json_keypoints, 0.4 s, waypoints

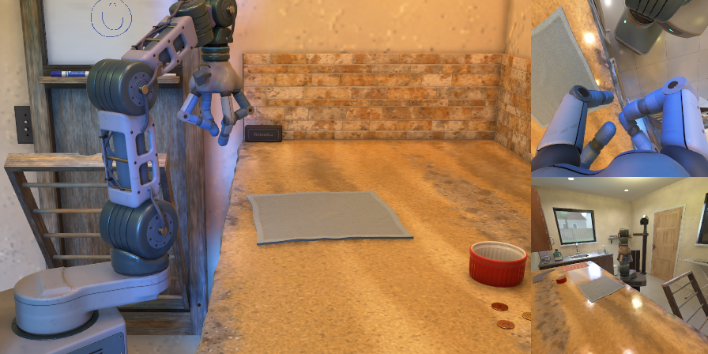R 448 -20 1233, 0 0 -100, 26 97 0, 19, tips 0 -26 157, 20 0 125, 0 11 143, -20 0 125. Camera -441 -1071 1526, 67 69 -27, 71 -70 0
{"arm": {"points": [448.5, -20.0, 1352.5, 443.5, -38.5, 1232.5, 453.5, -1.1, 1232.5], "thumb": [0.0, -26.4, 157.1], "index": [20.4, 0.0, 124.8], "middle": [0.0, 11.3, 143.3], "ring": [-20.4, 0.0, 124.8]}}

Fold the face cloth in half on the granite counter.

{"arm": {"points": [436.6, -55.0, 1338.2, 423.8, -72.6, 1218.1, 449.8, -36.4, 1218.3], "thumb": [0.0, -26.5, 157.0], "index": [20.4, 0.0, 125.2], "middle": [0.0, 18.6, 150.9], "ring": [-20.4, 0.0, 125.2]}}
